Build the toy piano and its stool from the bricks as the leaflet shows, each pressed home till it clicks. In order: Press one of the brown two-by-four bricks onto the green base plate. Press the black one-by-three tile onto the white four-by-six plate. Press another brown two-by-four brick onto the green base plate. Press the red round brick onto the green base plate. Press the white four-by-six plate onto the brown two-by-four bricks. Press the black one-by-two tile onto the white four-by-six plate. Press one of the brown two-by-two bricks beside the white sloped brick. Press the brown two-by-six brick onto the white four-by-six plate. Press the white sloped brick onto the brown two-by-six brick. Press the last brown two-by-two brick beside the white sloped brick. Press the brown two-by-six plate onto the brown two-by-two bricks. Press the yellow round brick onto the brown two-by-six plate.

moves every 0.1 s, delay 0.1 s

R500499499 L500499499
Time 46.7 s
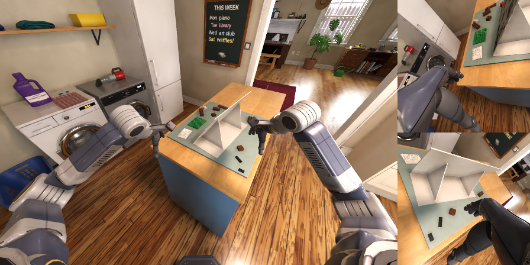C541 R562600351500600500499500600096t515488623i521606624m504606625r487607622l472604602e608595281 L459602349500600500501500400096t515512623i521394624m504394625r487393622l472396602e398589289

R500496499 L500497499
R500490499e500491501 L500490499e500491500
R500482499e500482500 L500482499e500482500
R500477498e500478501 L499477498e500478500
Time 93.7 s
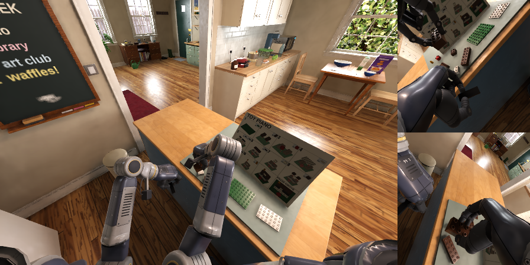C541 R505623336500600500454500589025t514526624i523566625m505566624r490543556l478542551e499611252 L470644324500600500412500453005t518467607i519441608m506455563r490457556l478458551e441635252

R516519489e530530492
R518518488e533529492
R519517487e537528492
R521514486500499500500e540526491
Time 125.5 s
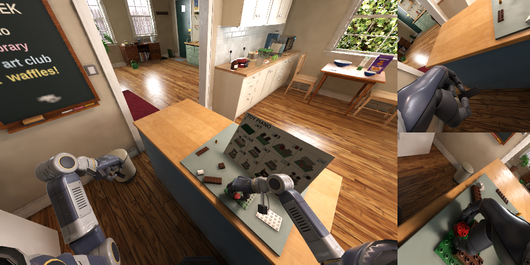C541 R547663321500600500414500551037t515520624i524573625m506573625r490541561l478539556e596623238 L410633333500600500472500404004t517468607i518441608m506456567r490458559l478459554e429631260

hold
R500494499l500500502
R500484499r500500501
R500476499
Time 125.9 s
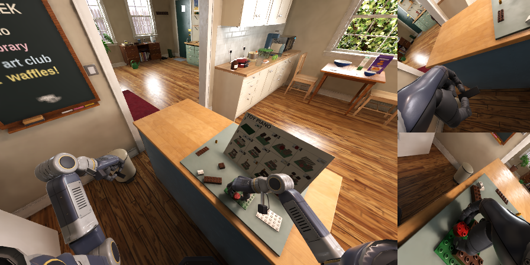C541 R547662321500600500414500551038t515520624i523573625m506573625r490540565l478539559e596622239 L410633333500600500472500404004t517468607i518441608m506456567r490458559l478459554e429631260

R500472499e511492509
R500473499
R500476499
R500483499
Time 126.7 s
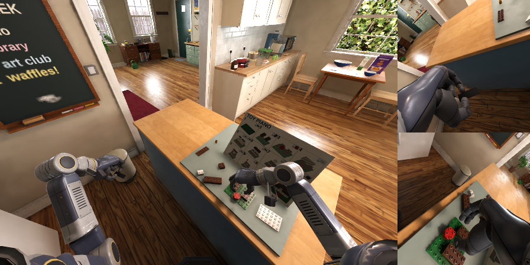C541 R547646321500600500414500551038t515520624i523573625m506573625r490540566l478539560e602618244 L410633333500600500472500404004t517468607i518441608m506456567r490458559l478459554e429631259

B499497496
B494488483
B487477465
R505500497 B481467450
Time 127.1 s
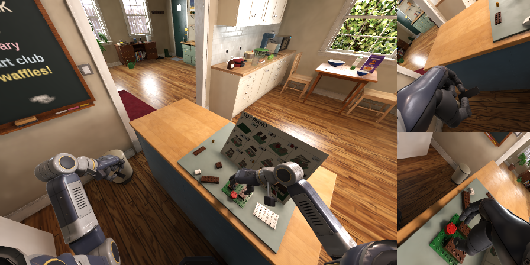C541 R549646320501600500414501551038t515520624i523573625m506573625r490540566l478539560e605618242 L411634332501600499472500404004t517468607i518441608m506456567r490458559l478459554e432631258

B477461441
B476458438
B477461441
B481467450
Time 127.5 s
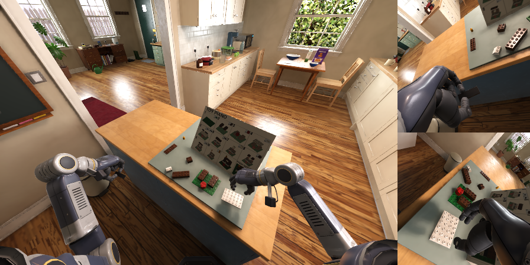C541 R547646321500600500414500551038t515520624i523573625m506573625r490540566l478539560e597618247 L409633332499600500472500404004t517468607i518441608m506456567r490458559l478459554e425631259

B487477464
B494489482
B497493489
B496485480
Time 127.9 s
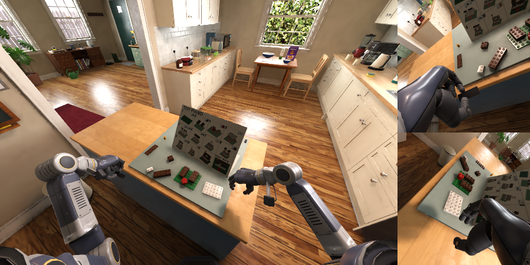C541 R547646321500600500414500551038t515520624i523573625m506573625r490540566l478539560e601619245 L409634333500600500472500404004t517468607i518441608m506456567r490458559l478459554e429631260

B493476467
B492474465
B494481475
hold
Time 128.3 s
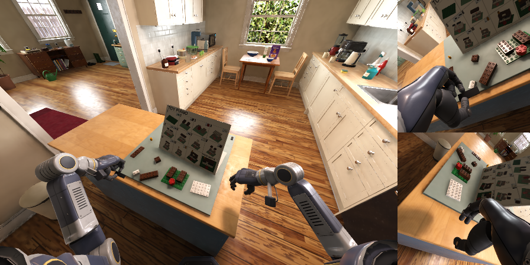C541 R547646321500600500414500551038t515520624i523573625m506573625r490540566l478539560e599618244 L409633333499600500472500404004t517468607i518441608m506456567r490458559l478459554e427631260

hold
hold
hold
hold
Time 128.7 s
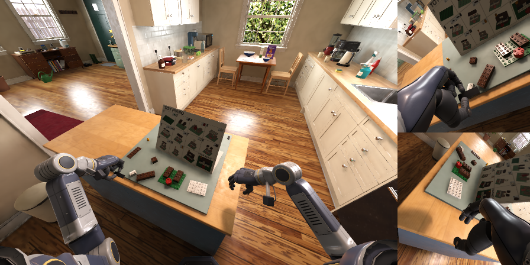C541 R548646321501600500414501551038t515520624i523573625m506573625r490540566l478539560e604618243 L410634333500600500472500404004t517468607i518441608m506456567r490458559l478459554e432631259

hold
hold
hold
hold
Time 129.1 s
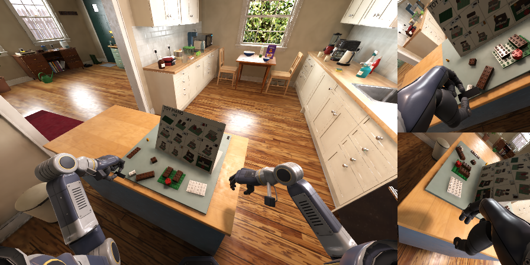C541 R547646321500600500414500551038t515520624i523573625m506573625r490540566l478539560e601618244 L409633333499600500472500404004t517468607i518441608m506456567r490458559l478459554e428631260

hold
Ri500502500
Rt500493502i499509502m499493497
Rt500482502i496520502m499478480
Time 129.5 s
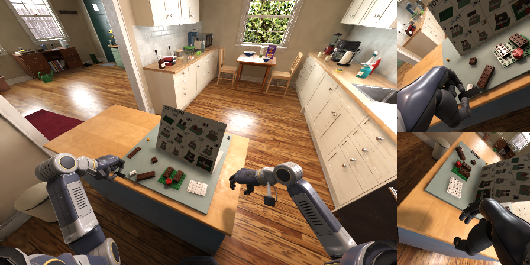C541 R547646321500600500414500551040t515519625i523576626m506571625r490540566l478539560e602618244 L410634333500600500472500404004t517468607i518441608m506456567r490458559l478459554e430631259

Rt500473500i494524500m500471460
Rt500475497i494523496m500480460
Ri495513496m501493471
Rm501499489
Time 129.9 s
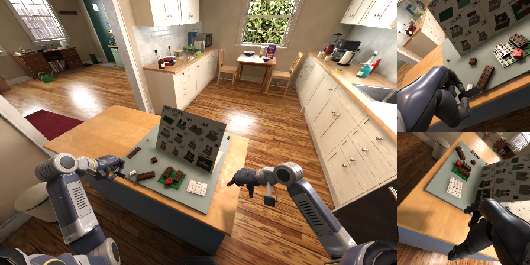C541 R547646321500600500414500551067t515490624i516602625m506543581r490540566l478539560e602618244 L410634333500600500472500404004t517468607i518441608m506456567r490458559l478459554e429631259

Rm501500494
Rm500500497
Rt500504501i500499500
R495501500500504500500t500515501i500491500
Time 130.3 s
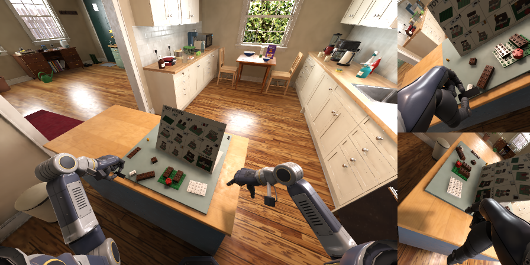C541 R547646321500600500414500551068t515489623i515601625m506543575r490540566l478539560e602618244 L410633333500600500472500404004t517468607i518441608m506456567r490458559l478459554e429631260

R489502502499509501500t500516499i500490500
R483503503499513502500t500513496i500492499
R479504504499516502500t500509492i500491489
R477505504498518502500t500504494i500495493
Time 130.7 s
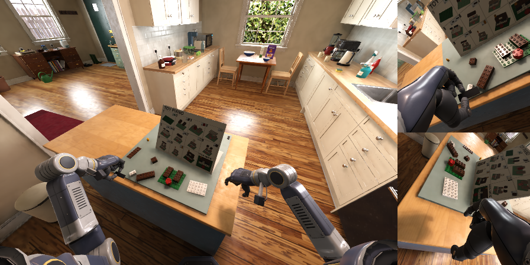C541 R540648323498600498425500566044t515507620i515587624m506543574r490540566l478539560e596623244 L410633333500600500472500404004t517468607i518441608m506456567r490458559l478459554e429631259

R476505505498519502500t500503494i500497492
R476505505499518502500t500503498i500499501
R477505504499518502500t500501497i500500499
R477505504498518502500t500505498i500496499l501500499
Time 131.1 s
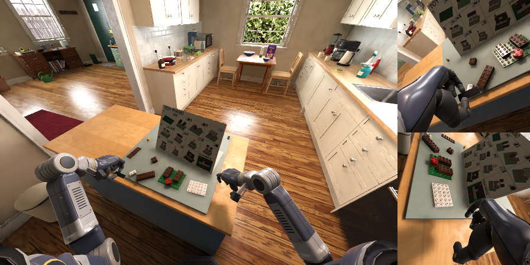C541 R530650325494600496447500585038t515511615i515584618m506543574r490540566l478539560e586629244 L410634333500600500472500404004t517468607i518441608m506456567r490458559l478459554e430631259

R477505504498519502500t500510498i501490497m500500497r500500498l501500498
R477505504499519503500t501515498i502484497r500500497l501500497
R477505505500518503500t500496500i500503498m500500501r500500501l500500501
R478505505501518502500m500500502
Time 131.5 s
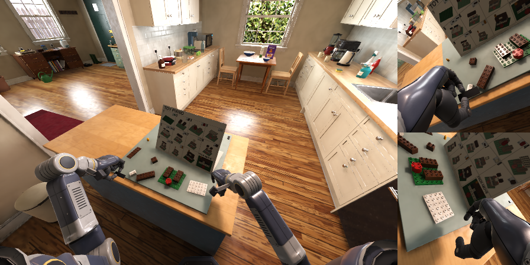C541 R519653328488599496473500596022t516521613i517572615m506543572r490540564l479539558e572634245 L410634333500600500472500404004t517468607i518441608m506456567r490458559l478459554e430631259

R478505504501518502500l500500502
R477505504500518503500
R477506504500519503500
R478505504500519503500
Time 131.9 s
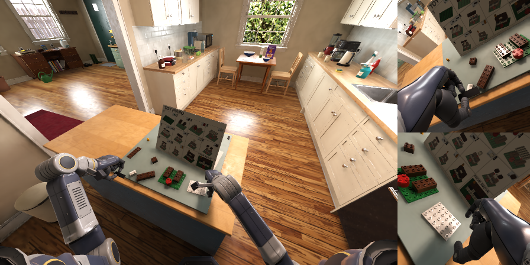C541 R509655330485599500501500600037t515511613i515583614m506543574r490540566l479539560e567635250 L410634333500600500472500404004t517468607i518441608m506456567r490458559l478459554e430631260

R478505504500518503500
R481504503501515503500
R485502502501511502500
R492500501500507501500
